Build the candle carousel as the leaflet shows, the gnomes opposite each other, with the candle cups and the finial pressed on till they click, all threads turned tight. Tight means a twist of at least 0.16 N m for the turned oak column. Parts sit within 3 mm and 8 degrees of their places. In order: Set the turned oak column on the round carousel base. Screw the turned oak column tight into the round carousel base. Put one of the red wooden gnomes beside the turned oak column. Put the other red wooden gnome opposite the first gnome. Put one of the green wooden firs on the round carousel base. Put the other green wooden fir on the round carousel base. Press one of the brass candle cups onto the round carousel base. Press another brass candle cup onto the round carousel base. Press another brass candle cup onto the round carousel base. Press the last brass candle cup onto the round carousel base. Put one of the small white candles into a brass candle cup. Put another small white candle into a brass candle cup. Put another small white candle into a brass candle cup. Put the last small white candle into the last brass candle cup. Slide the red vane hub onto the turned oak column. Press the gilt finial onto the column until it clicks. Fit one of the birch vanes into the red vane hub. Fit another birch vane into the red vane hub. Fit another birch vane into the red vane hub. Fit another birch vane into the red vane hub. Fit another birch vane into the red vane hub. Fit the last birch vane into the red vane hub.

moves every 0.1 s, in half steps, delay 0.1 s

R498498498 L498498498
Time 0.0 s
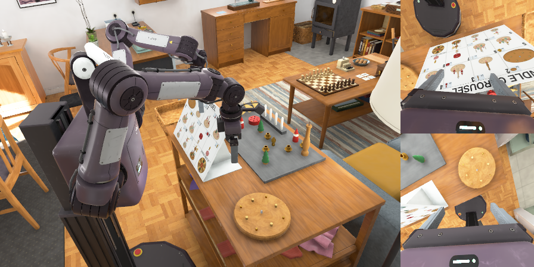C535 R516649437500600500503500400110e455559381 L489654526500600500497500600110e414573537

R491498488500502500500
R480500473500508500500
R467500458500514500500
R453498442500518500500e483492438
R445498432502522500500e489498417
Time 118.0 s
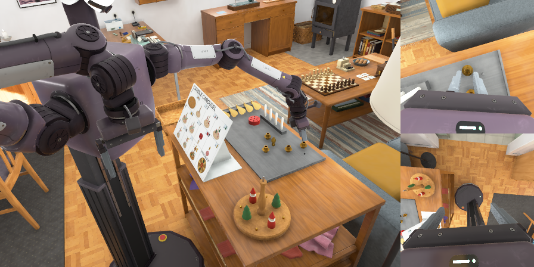C535 R457606376500600500415500447110e392533334 L604704517526597501503500400027e521596519

L506536499
L506526499
L502516500
L498506498
L496502499
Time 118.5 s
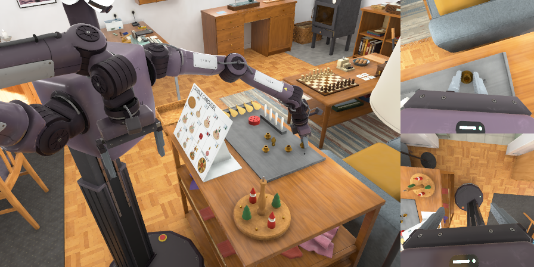C535 R457606376500600500415500447110e392533334 L607712517526597501503500400027e522606509

hold
hold
L496502499500500500473
hold
hold
hold
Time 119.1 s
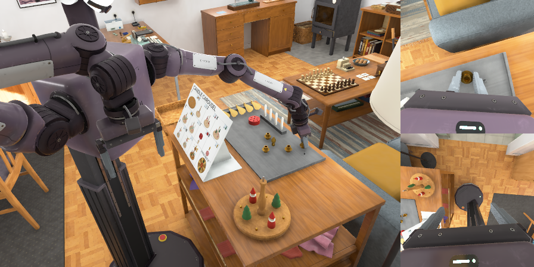C535 R457606376500600500415500447110e392533334 L607712517526597501503500400023e522606509

hold
hold
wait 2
L496486499
L493470497
L488454490500508500500
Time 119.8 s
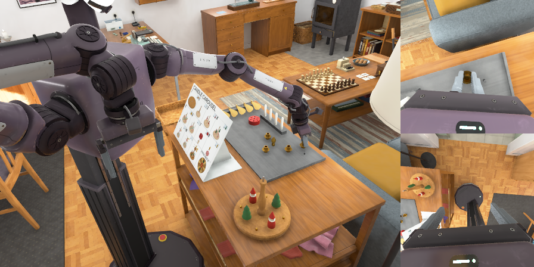C535 R457606376500600500415500447110e392533334 L607710517526597501503500400018e522605510

L474448475500518500500
L460458453500528500500
L448474437500532502500
L443488430500534502500
L443496430500534500500
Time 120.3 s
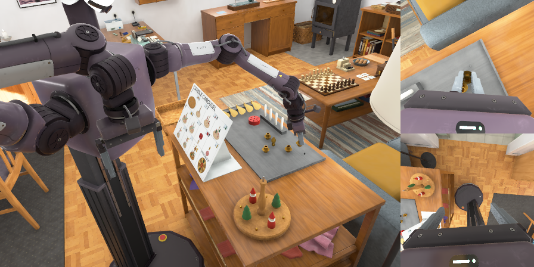C535 R456605376500600500415500447110e391533334 L598701506525597495481500402018e519592523

L443498430498534500500
L443498430498534500500
L441498431500534500500
L441498431500534500500
L443498430500534500500
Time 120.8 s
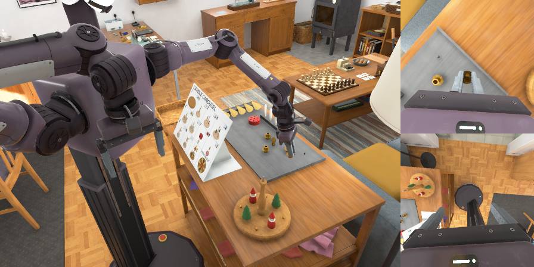C535 R457606376500600500415500447110e392533334 L582701486523597487449500414018e516589529

L443500430500534500500
L441500431500534502500
L441498431500534502500
L443498430498532500500
L441498431498532500500
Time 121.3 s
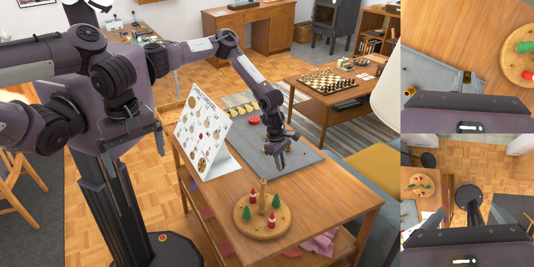C535 R457606376500600500415500447110e392533334 L566701467517597481424500435018e517588528

L441500431500534500500
L441500433500534500500
L446498438500532500500
L451498443500528500500
L462498457500520500500
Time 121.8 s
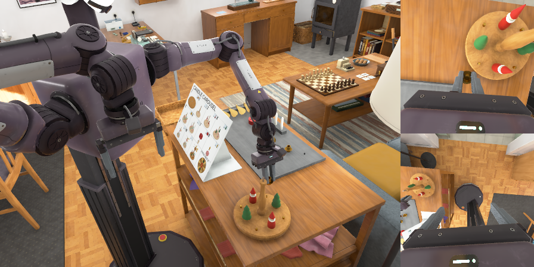C535 R457606375500600500415500447110e392533334 L551701448510597477408500462018e520589521

L473498471498514500500
L485498485498508500500
hold
L498498500
hold
hold
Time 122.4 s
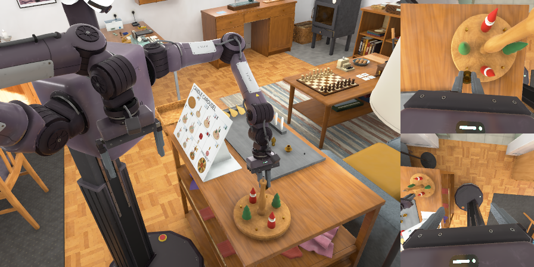C535 R457606376500600500415500447110e392533334 L546701443507597475404500470018e522589518

hold
L498498498
hold
L498498498
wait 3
L501502494
L503506487
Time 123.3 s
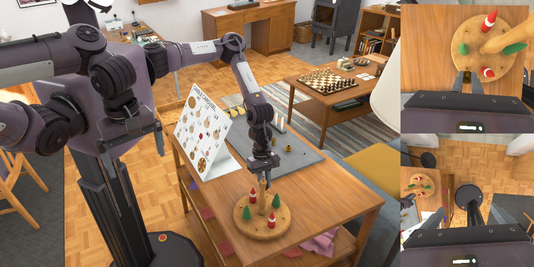C535 R457606375500600500415500447110e392533334 L546701442507597475405500470018e522589517

L505508483
L503510485
L502510489
L501510494
L498508498
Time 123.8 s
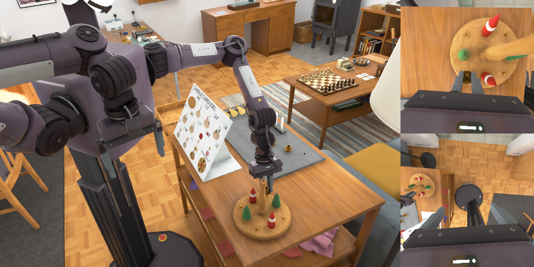C535 R457606375500600500415500447110e392533334 L548704439507597475405500470018e524591513

L498508500
L498508500
L498506500
L498502500
hold
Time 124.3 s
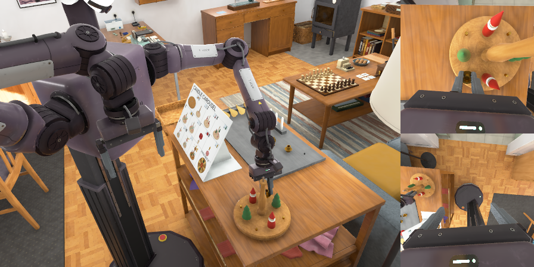C535 R457606375500600500415500447110e392533334 L548707438507597475405500470018e524593512

hold
L498502500
L498506500500500500510
L498506500500500500506
L498502502502500500500
L496498503509500502500
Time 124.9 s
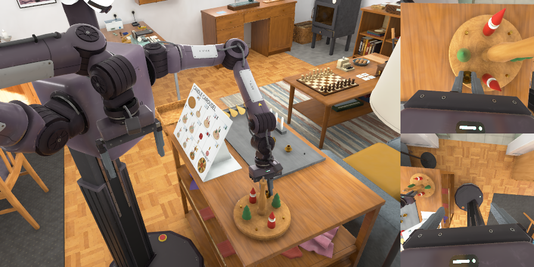C535 R457606375500600500415500447110e392533334 L548708438507597475404500470018e524593511

L497496505517500505500
L497496505522500506500
L497496505524500507500
L497494505524500507500
L497496505520500506500
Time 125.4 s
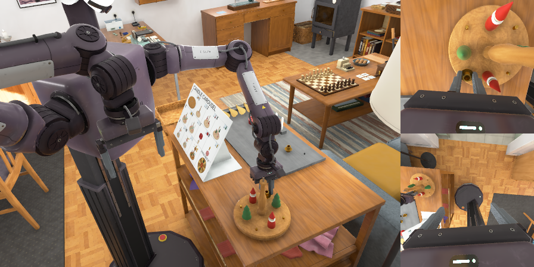C535 R457606375500600500415500447110e392533334 L547708440503600491404500470024e527592502

L496504503511500504500
L496512503
L496514503
L498512502
L498516502
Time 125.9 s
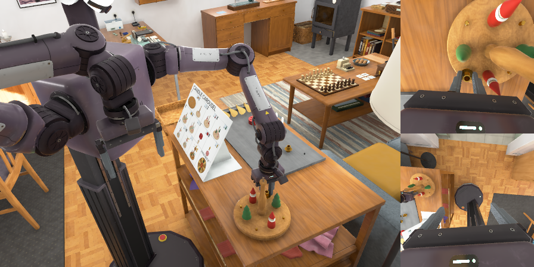C535 R456606375500600500415500447110e392533334 L547709440500600500405500470024e528593495

L498520502
L498522502
L498522502
hold
hold
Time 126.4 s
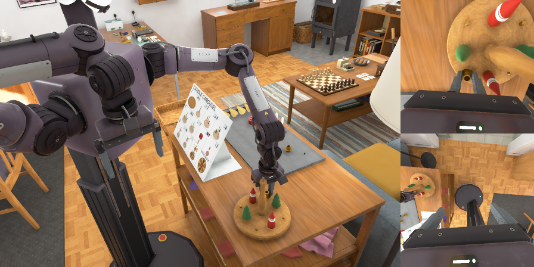C535 R456606375500600500415500447110e392533334 L547709440500600500405500470024e528593494

L498512502500500500503
L499502504
L498500502
L498496502
L498476502
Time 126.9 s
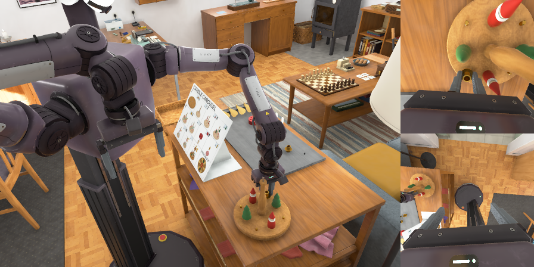C535 R457606375500600500415500447110e392533334 L547709440500600500405500470027e528593495

L497452505
L501432514
L504424530500498500500
Re506498501 L511446561500494500500e489466553
L517478590500492500500
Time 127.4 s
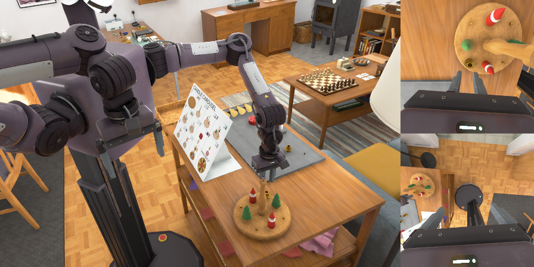C535 R457606375500600500415500447110e392533334 L548694445500600500405500469027e527586503

L520498604500492500500
L518504609500494502500
L520506606500494500500
L520506604502492500500e468514560
L519506602502492500500e468514554
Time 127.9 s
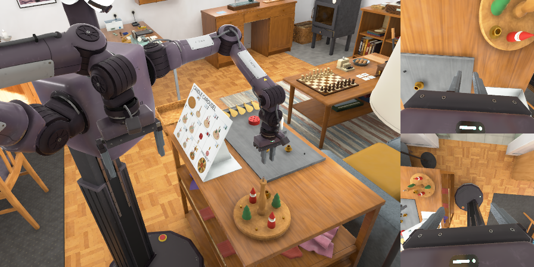C535 R457606376500600500415500447110e392533334 L554694474500600500407500462027e519583523

L518506605500492500500e469504549
L520506604500492500500e469502539
L520506604502492500500e468514535
L519506602500492500500e472512530
L517506603500494500500
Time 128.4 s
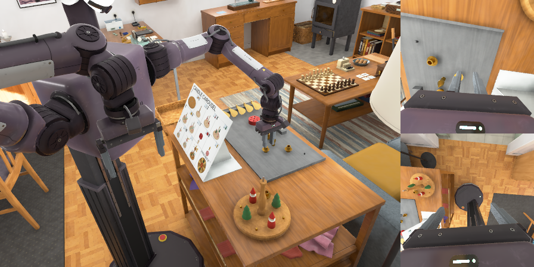C535 R457606376500600500415500447110e392533334 L560696503500600500411500455027e509586537

L519504602502494498500
L519504600502492498500
L518504594500492500500
L514504585500494500500
L511502565502496500500
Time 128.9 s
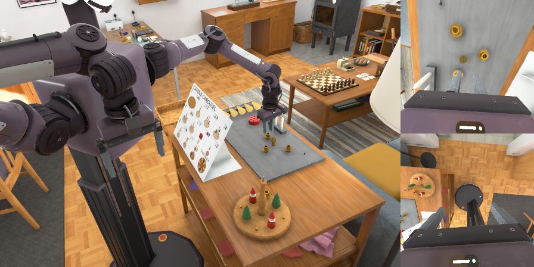C535 R457606376500600500415500447110e392533334 L566698531500600500414500449027e504587543

L507500545502496500500
L503498522
L497498507
hold
hold
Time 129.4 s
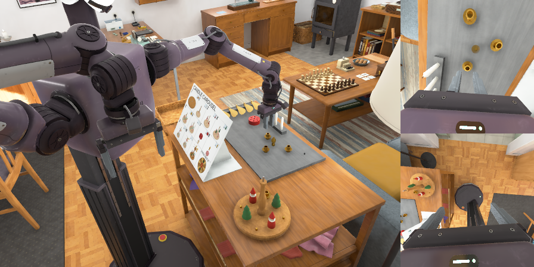C535 R457606376500600500415500447110e392533334 L568698540500600501415500447027e505588542

L498512498
L498526498
L496536499498500500500
L496542499
L496542499500500498500
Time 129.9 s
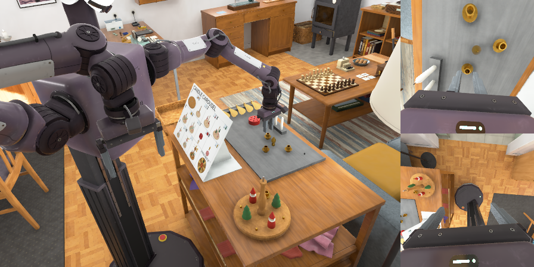C535 R457606376500600500415500447110e392533334 L567705540499600500415499447027e507590540

L498534498
L498522500
L498514500
L498504498
L498502498500500500473
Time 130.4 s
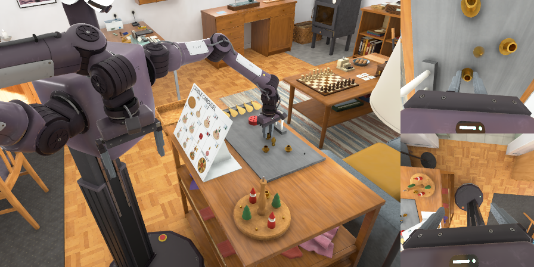C535 R457606376500600500415500447110e392533334 L568713540500600500415500447027e509594537

hold
hold
hold
hold
hold
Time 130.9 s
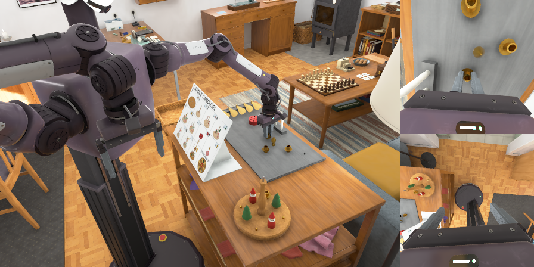C535 R457606376500600500415500447110e392533334 L568712540500600500415500447017e509594537

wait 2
L496486499
L496466499
L494442493
L488428482
L477430456
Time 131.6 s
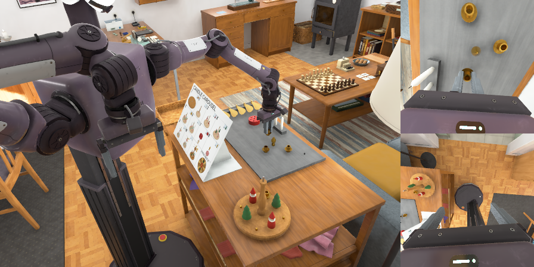C535 R457606376500600500415499447110e392533334 L567704539500600500415500447017e506591540

L467444429
L461468412
L458488405
L455498403
L455500403
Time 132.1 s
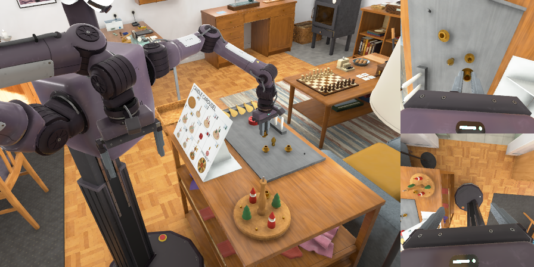C535 R457606376500600500415500447110e392533334 L558694517500600500415500447017e500587546

L455500403
L455500403
L455500403e535496470
L455500403e537498464
L456498405
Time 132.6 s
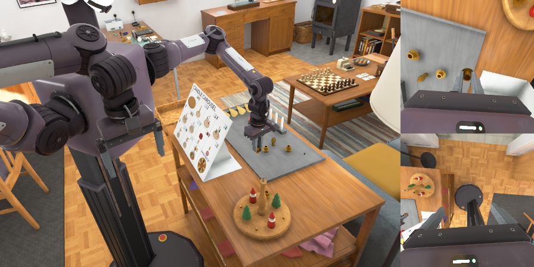C535 R457606376500600500415500447110e392533334 L546695490500600500415500447017e506587541

L454500405
L455500403
L455500403
L454500405
L456500405e541508422
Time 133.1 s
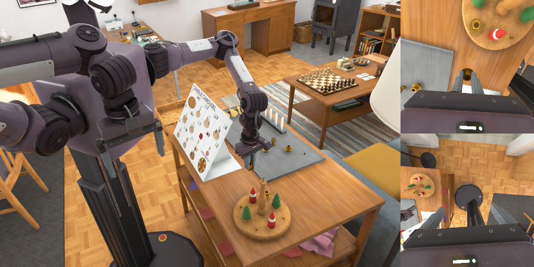C535 R457606376500600500415500447110e392533334 L534695463500600500415500447017e517590528

L456502405
L458502405
L459510412
L464518426
L475524450
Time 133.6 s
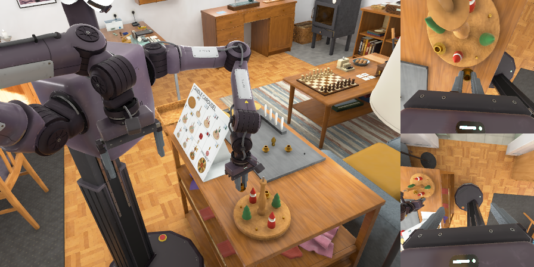C535 R457606375500600500415500447110e392533334 L522697438500600500415500447017e526594505

L486526474
L494518491
hold
hold
hold
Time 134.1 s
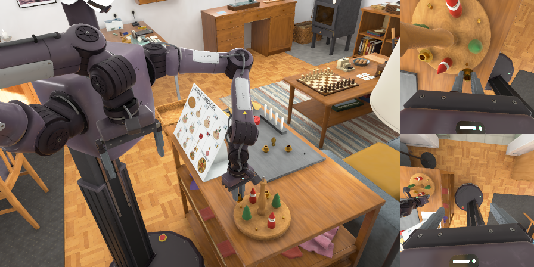C535 R457606375500600500415500447110e392533334 L520702432500600500415500447017e527598497

L503502495
L507506492
L507508492
L505510493
L503510495
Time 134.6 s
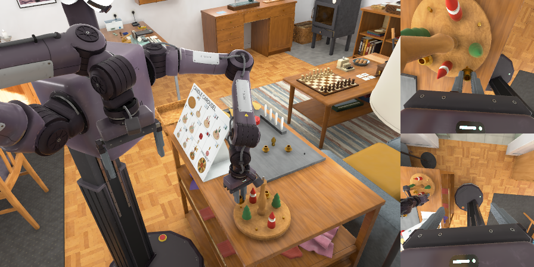C535 R457606375500600500415500447110e392533334 L521704430500600500415500447017e527598495

L502510498
L500508500
L498508500
L498508500
L498506502
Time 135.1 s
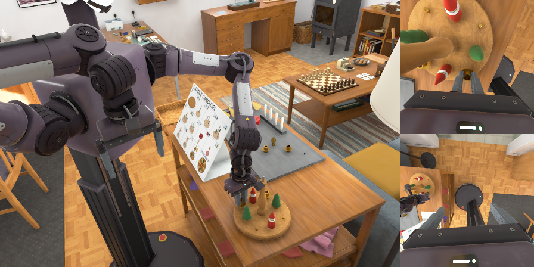C535 R457606375500600500415500447110e392533334 L522707430500600500415500447017e527600494

L498502502
hold
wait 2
L498506500
L498512500
L498514502
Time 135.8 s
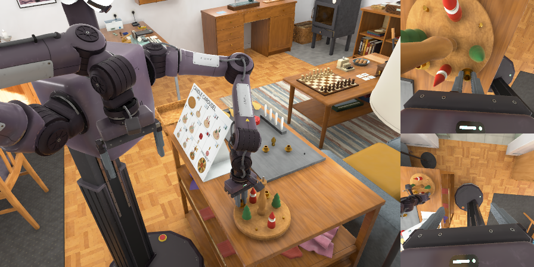C535 R457606375500600500415500447110e392533334 L522708430500600500415500447017e526601493

L500512502
L498516502
L498520502
L498520502
L498522502
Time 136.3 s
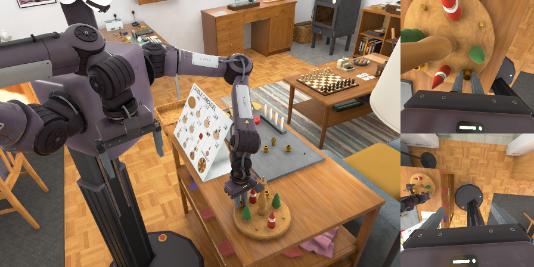C535 R456606375500600500415500447110e392532334 L522709430500600500415500447017e526602493

hold
hold
L498510502500500500510e501500494
L498502502500500500509
L498500502
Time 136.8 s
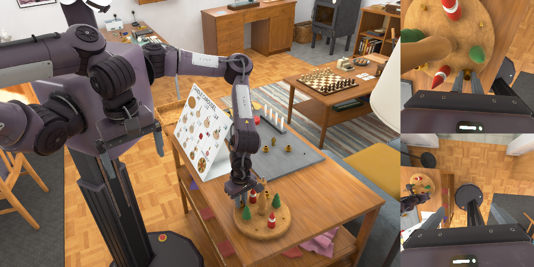C535 R457606375500600500415500447110e392533334 L522709430500600500415500447017e526601493

L498496502
L498476502
L498452502
L504428507
L507424523
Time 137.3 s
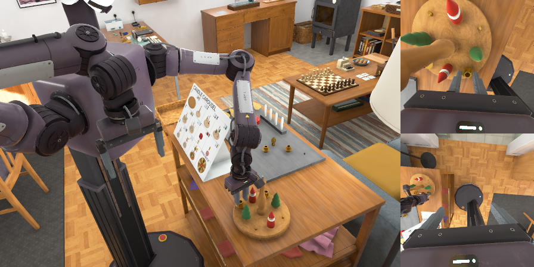C535 R457606375500600500415500447110e392533334 L522702430500600500415500447026e527598494

L521444551
L535470579
L540488594
L540498596
L540502594e472486569
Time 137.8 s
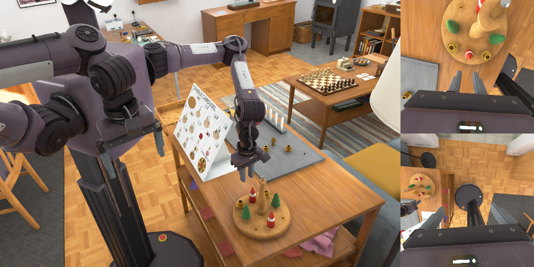C535 R457606375500600500415500447110e392533334 L530691448500600500415500447026e524590512

L540500592e470484561
L541498591
L542500593
L540500594
L540500592
